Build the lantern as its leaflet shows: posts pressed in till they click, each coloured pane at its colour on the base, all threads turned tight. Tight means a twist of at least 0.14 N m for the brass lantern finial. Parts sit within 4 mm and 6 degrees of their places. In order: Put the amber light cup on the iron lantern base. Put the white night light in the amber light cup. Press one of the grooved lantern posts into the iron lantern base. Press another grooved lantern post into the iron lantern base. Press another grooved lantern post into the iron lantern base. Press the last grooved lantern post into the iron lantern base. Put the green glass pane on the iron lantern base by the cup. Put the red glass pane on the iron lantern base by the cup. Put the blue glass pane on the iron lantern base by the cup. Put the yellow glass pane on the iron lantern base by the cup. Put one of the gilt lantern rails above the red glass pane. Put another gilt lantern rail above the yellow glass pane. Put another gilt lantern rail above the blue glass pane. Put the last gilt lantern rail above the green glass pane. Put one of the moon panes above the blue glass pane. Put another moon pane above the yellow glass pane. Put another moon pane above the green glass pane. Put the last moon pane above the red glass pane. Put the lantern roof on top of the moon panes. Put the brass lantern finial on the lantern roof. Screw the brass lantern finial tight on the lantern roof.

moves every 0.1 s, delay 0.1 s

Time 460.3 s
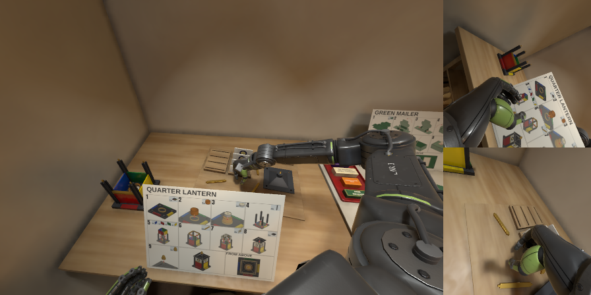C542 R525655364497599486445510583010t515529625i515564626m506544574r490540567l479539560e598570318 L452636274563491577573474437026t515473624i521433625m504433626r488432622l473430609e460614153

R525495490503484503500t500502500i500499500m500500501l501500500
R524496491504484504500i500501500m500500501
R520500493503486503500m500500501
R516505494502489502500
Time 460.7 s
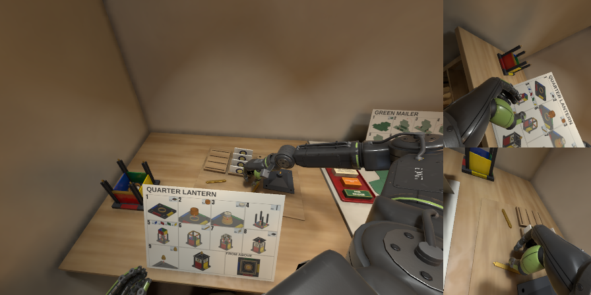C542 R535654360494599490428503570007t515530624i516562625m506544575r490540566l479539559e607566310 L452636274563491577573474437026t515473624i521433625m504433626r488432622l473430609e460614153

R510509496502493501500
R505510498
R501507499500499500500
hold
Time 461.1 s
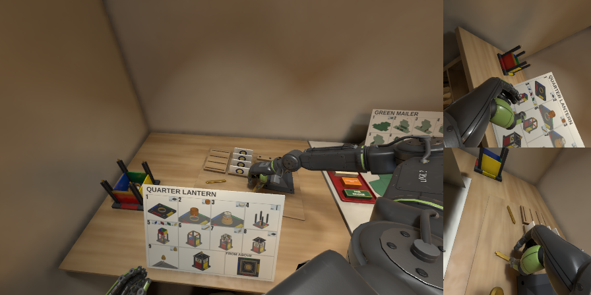C542 R540658358493599492421500562008t515530625i516563626m506544575r490540566l479539559e609567308 L452636274563491577573474437026t515473624i521433625m504433626r488432622l473430609e460614153

hold
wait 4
R498499500
hold
hold
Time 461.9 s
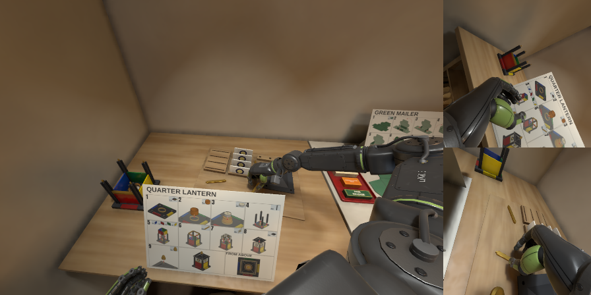C542 R540658359493599492421500561008t515530625i516563626m506544575r490540566l479539559e609567308 L452636274563491577573474437026t515473624i521433625m504433626r488432622l473430609e460614153

hold
R499506499500499500500
R498513498
R498518498
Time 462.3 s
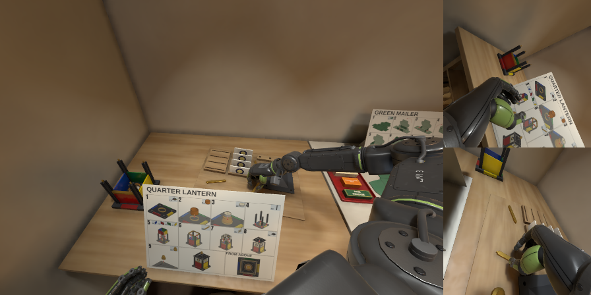C542 R540660358493599492421500561008t515530625i516563626m506544575r490540566l479539559e608567308 L452636274563491577573474437026t515473624i521433625m504433626r488432622l473430609e460614153

R499520499
R500517500
R499513500
R499507499
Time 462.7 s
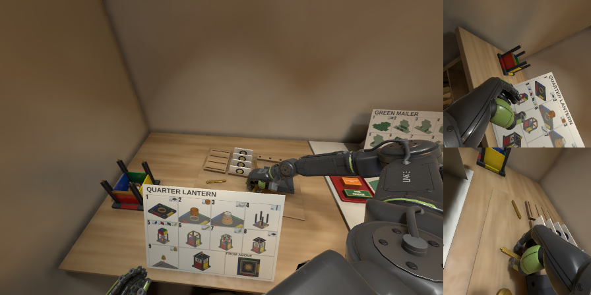C542 R540668358493599491421500561008t515530625i516563626m506544575r490540566l479539559e606571310 L452636274563491577573474437026t515473624i521433625m504433626r488432622l473430609e460614153

hold
hold
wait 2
Rt499506500i500495500
Rt500506500
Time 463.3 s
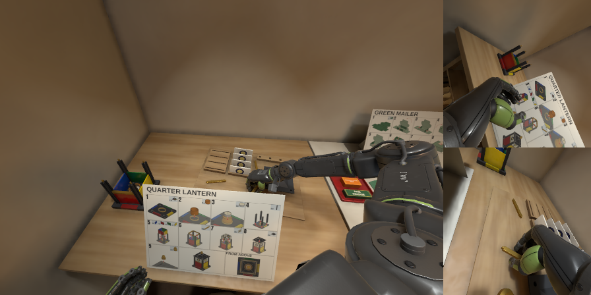C542 R540669358493599492421500561008t515530625i516563626m506544575r490540566l479539559e605572311 L452636274563491577573474437026t515473624i521433625m504433626r488432622l473430609e460614154

Ri501494500
R499501500t500508499i501494500
Rt500508499i501494500
Rt500509499i501494500
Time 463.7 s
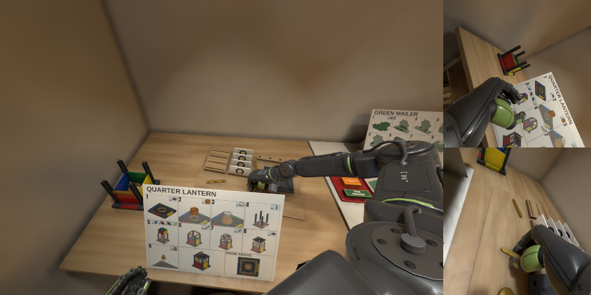C542 R540669358493599492421500561002t516533626i516556626m506544575r490540566l479539559e605572311 L452636275563491577573474437026t515473624i521433625m504433626r488432622l473430609e460614154

Rt500507498m500500499
Rt500513496i501490496m500500498r500500498l500500499
Rt501519493i502484493m500500497r500500497l500500497
Rt501522492i503483492m500500497
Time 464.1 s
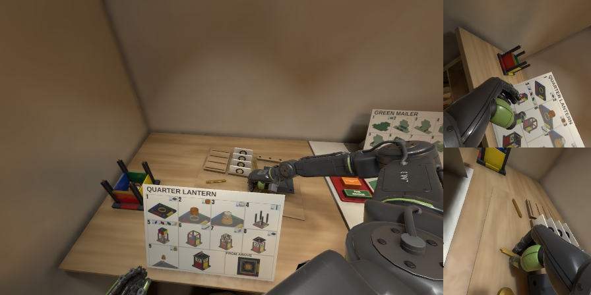C542 R540669358493599492421500561000t516533626i516554626m506544573r490540565l479539559e605572311 L452636275563491577573474437026t515473624i521433625m504433626r488432622l473430609e460614154

R498498500t501523492i503483493m500500497r500500497l501500497
R498493500m500500497r500500497l501501497
R498489500t503521493i502482493m500500497
R499487500i504481492m500500497r500500497l500500498e503491499
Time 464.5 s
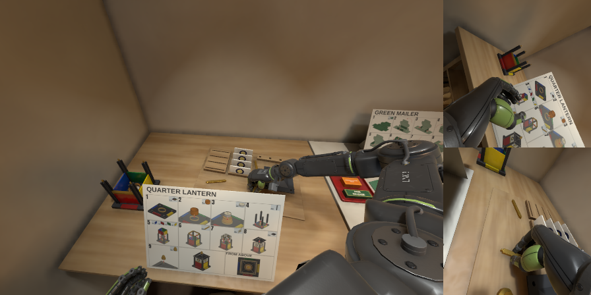C542 R540667358493599492421500561000t514536625i516555626m506544570r490540561l479540555e606571310 L452636274563491577573474437026t515473624i521433625m504433626r488432622l473430609e460614153

R499490499t504519493m500500497l500500498
Rm500500497r500501497l500500498
hold
R499499500500499500500m500500497l500501499
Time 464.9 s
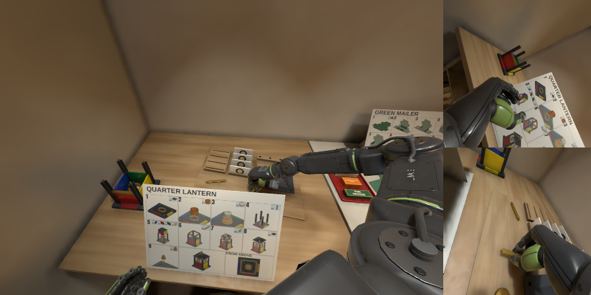C542 R540664358493599492421500561000t514536625i516555626m506544566r490540558l479540553e606569310 L452636274563491577573474437026t515473624i521433625m504433626r488432622l473430609e460614153

hold
Rt504519493m500501498r499501499l500501499
hold
B502502505
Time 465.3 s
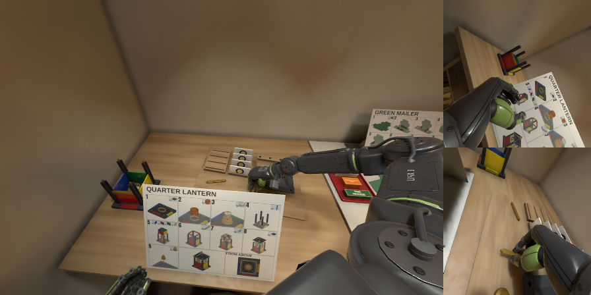C542 R540664358493599492420500560000t514536625i516555626m506544563r490541557l478541552e606569310 L452636274563491577573474437026t515473624i521433625m504433626r488432622l473430609e460614153

Rr500501499l500501499 B505507518
B509513530
B510515533
R495499500500500499500 B508510523
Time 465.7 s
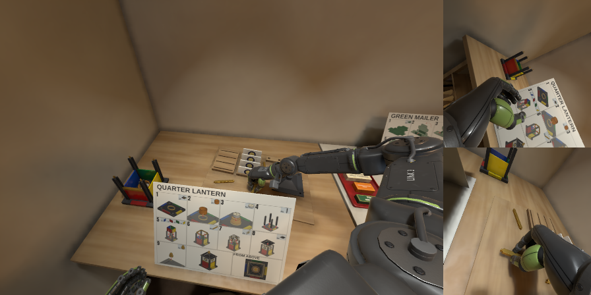C542 R539664358493599492420499560000t514536625i516555626m506545563r490542556l478542551e607569309 L451636274563491577573474437026t515473624i521433625m504433626r488432622l473430609e459614154

Rt505520493r500501500
hold
hold
R502499499
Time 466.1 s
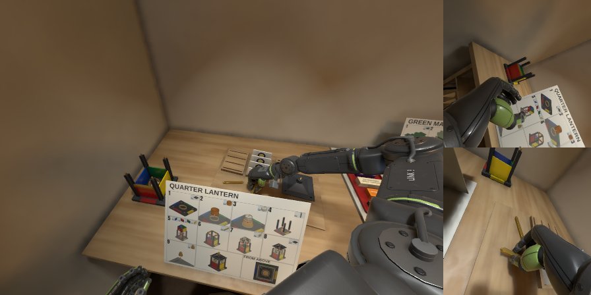C542 R540664358494599492420500560000t516536625i516555626m506545563r490543556l478542551e607569310 L452636274563491577573474437026t515473624i521433625m504433626r488432622l473430609e460614153

hold
hold
hold
hold
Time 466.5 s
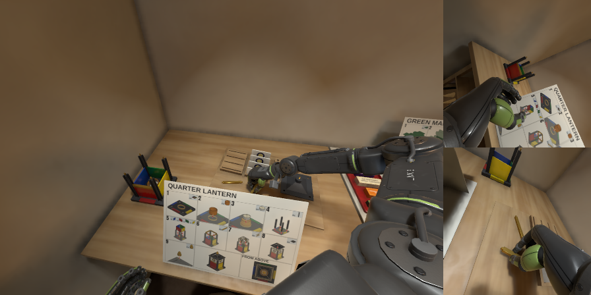C542 R540664358493599492420500560000t516536625i516555626m506545563r490543556l478542551e606569310 L452636274563491577573474437026t515473624i521433625m504433626r488432622l473430609e460614153

hold
R492496499500499500500
R483492500500498500500
R474488500500497500500
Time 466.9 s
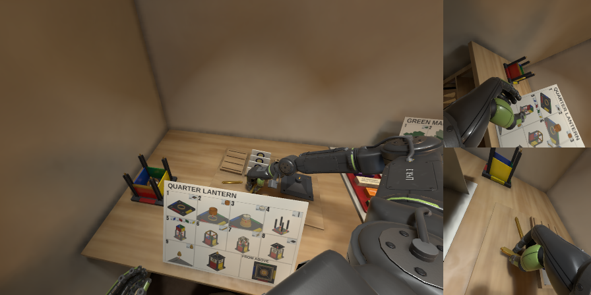C542 R538664358493599492420500560000t516536625i516555626m506545563r490543556l478542551e606569311 L452636274563491577573474437026t515473624i521433625m504433626r488432622l473430609e460614153

R467485499500496500500
R460482499500495500500
R455479499500494500500
R453478500500494500500e477495519
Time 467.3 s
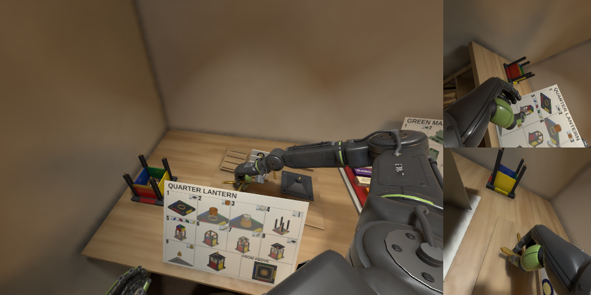C542 R523657358494599491416500554000t516536625i516555626m506545563r490543556l478542551e601568316 L452636274563491577573474437026t515473624i521433625m504433626r488432622l473430609e460614153

R452479499500494500500
R452479499500494500500
R452478499500494500500
R453478499500494500500
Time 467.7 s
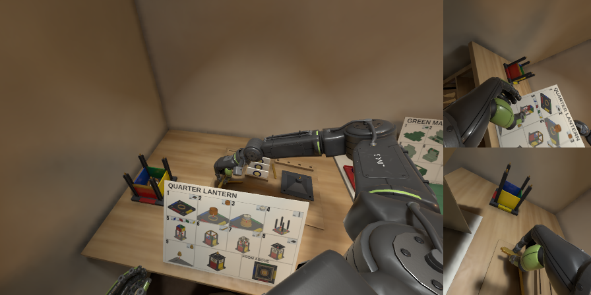C542 R502648358495599490411500546000t516536625i516555626m506545563r490543556l478542551e590567324 L452636274563491577573474437026t515473624i521433625m504433626r488432622l473430609e460614153

R453478499501494500500
R452478499501494500500e463494515
R452478499500494500500e463491513
R453478499500494500500
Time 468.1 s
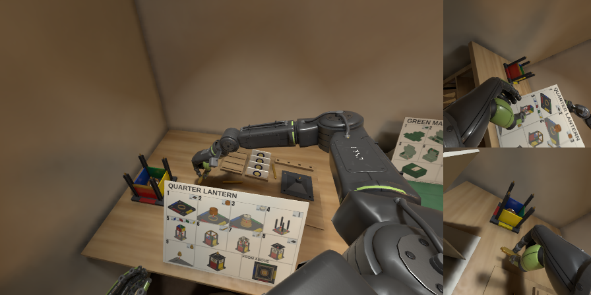C542 R481638359496599490407500537000t516536625i516555626m506545563r490543556l478542551e575565331 L452636274563491577573474437026t515473624i521433625m504433626r488432622l473430609e460614153

R453479499500494500500t502519493
R453478499500494500500
R453478498501494500500
R454478499501495501500
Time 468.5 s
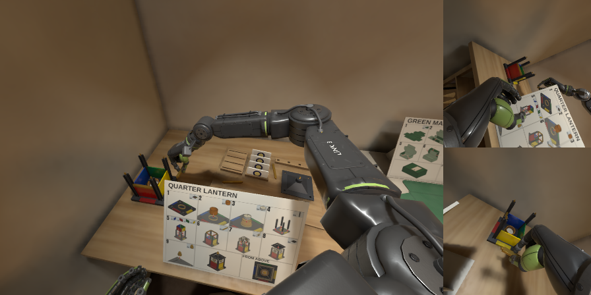C542 R461629359497599489404500528000t516536625i516555626m506545563r490543556l478542551e558563336 L452635274563491577573474437026t515473624i521433625m504433626r488432622l473430609e460614153

R456480499500495501500e458496499
R461485499500495500500e461497496
R469491499501496500500e466500496
R482502499
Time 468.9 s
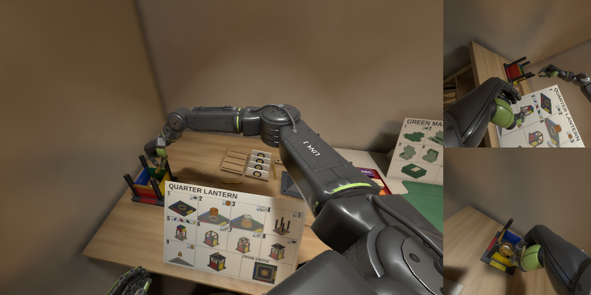C542 R442623359498599489402500521000t516536625i516555626m506545563r490543556l478542551e540563336 L452636274563491577573474437026t515473624i521433625m504433626r488432622l473430609e461614153

R493508499500499501500
R498505499
R501502500
hold
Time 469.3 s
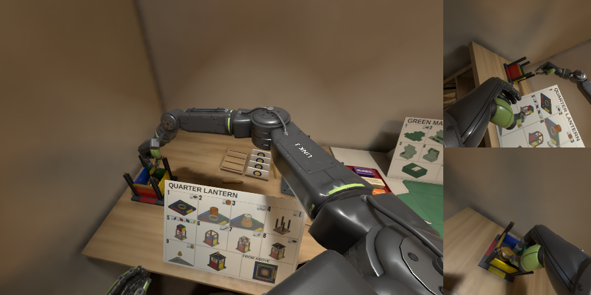C542 R439624359497599489402499519000t516536625i516555626m506545563r490543556l478542551e534564335 L452635274563491577573474437026t515473624i521433625m504433626r488432622l473430609e461614153

R501499499
hold
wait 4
R502498499
R503498499
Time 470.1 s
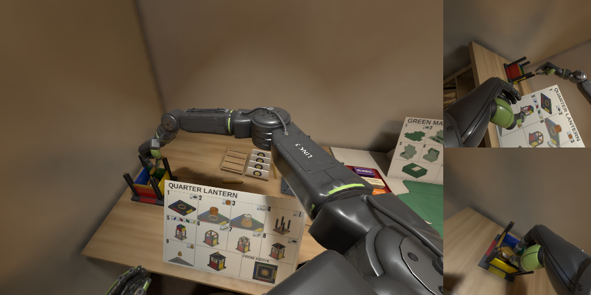C542 R439624359497599489402499519000t516536625i516555626m506545563r490543556l478542551e534564335 L452635274563491577573474437026t515473624i521433625m504433626r488432622l473430609e460614153

hold
hold
hold
R500500500502501500500
R500501500504502501500
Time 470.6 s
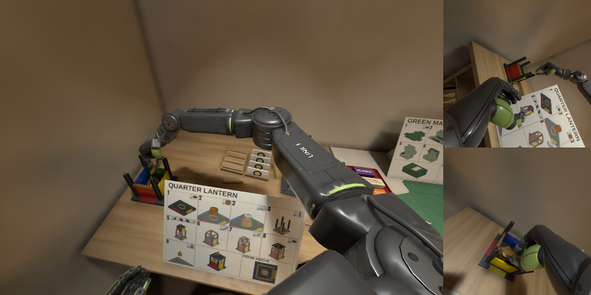C542 R439624359497599489402499519000t516536625i516555626m506545563r490543556l478542551e534564335 L452635274563491577573474437026t515473624i521433625m504433626r488432622l473430609e460614153

R500501501504503501500
R501502501504503501500
R500505500
R500507499
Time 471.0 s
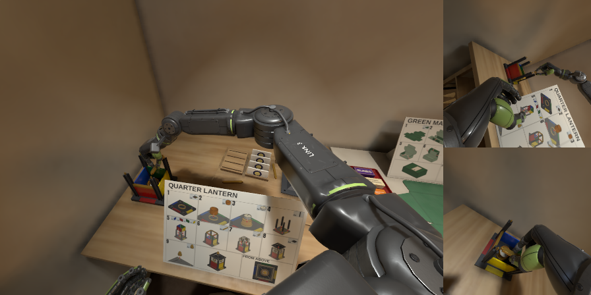C542 R439626360496600495403497523000t516536625i516555626m506545563r490543556l478542551e536563335 L452635274563491577573474437026t515473624i521433625m504433626r488432622l473430609e460614153

hold
R501501499
hold
hold
hold
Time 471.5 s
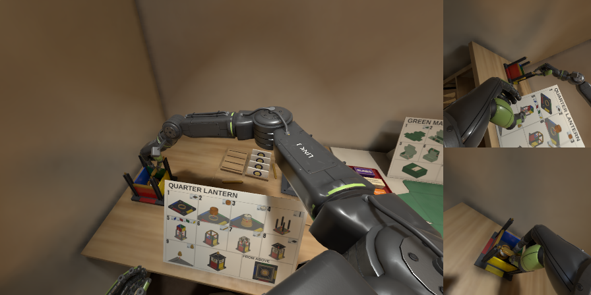C542 R439628360496600496403497523000t516536625i516555626m506545563r490543556l478542551e535564335 L452635274563491577573474437026t515473624i521433625m504433626r488432622l473430609e460614153

R500499500499499501500
hold
R500499500499499501500
hold
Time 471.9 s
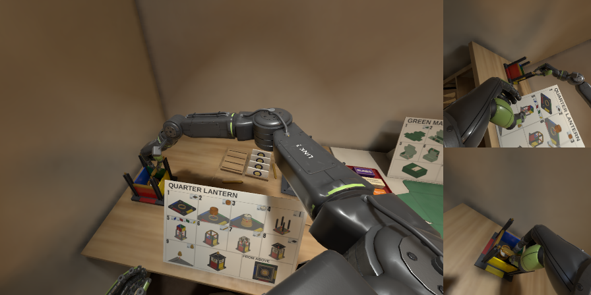C542 R439628360495600495403496522000t516536625i516555626m506545563r490543556l478542551e535565335 L452635274563491577573474437026t515473624i521433625m504433626r488432622l473430609e460614153

hold
Rt501519493i503480491
hold
hold
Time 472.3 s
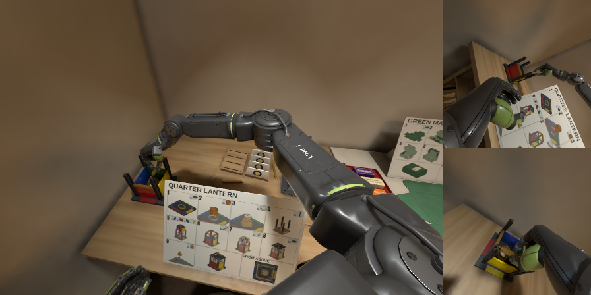C542 R439628360494600494403496522000t515536625i519554626m506545563r490543556l478542551e535565335 L452635274563491577573474437026t515473624i521433625m504433626r488432622l473430609e460614153

R500499499499500500500
R500500498t507519494i498481491
R500502499t510518494i498481491
R500504499
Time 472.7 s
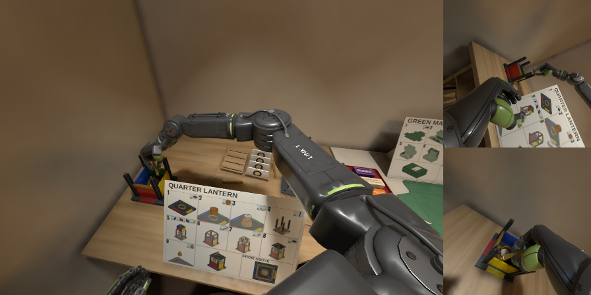C542 R439628360494600493402496522000t511536625i520553626m506545563r490543556l478542551e535566335 L452635274563491577573474437026t515473624i521433625m504433626r488432622l473430609e460614153

R501504499t511520493i502481492
R501503499t507521493i503482493
R501502500
hold
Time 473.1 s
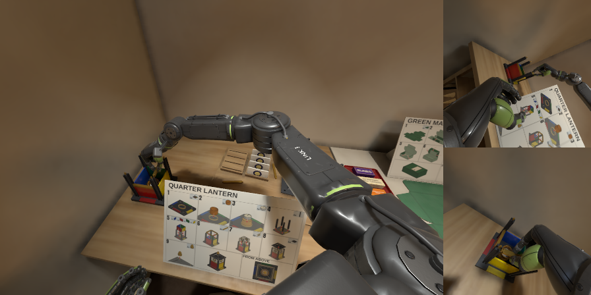C542 R438630360494600493402496522000t514535625i516554626m506545563r490543556l478542551e535567335 L452635274563491577573474437026t515473624i521433625m504433626r488432622l473430609e460614153

R501499499
hold
hold
R501495499
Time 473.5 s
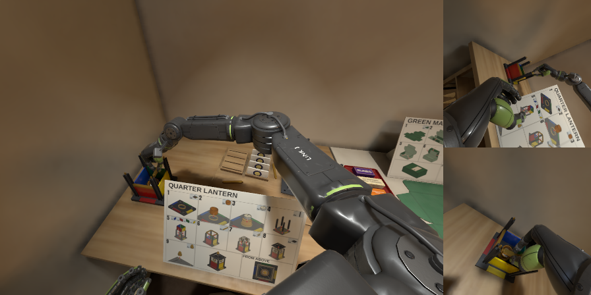C542 R438630360494600493402496522000t515535625i516554626m506545563r490543556l478542551e535567335 L452635274563491577573474437026t515473624i521433625m504433626r488432622l473430609e460614153

R501491499
R501489500500500500500
R501491499
R501494499
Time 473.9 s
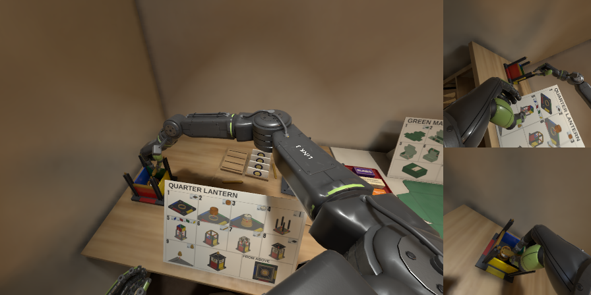C542 R439627360495600493402496522000t515535625i517554626m506545563r490543556l478542551e535566335 L452635274563491577573474437026t515473624i521433625m504433626r488432622l473430609e461614153

hold
hold
hold
Rt501519493
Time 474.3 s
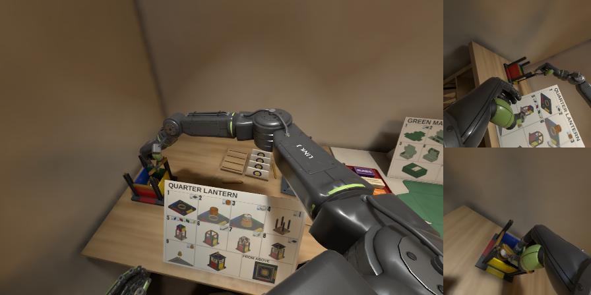C542 R439627360495600493402496522000t519535625i516555626m506545563r490543556l478542551e535565335 L452635274563491577573474437026t515473624i521433625m504433626r488432622l473430609e460614153

R500499499
hold
hold
R501499499500498500500
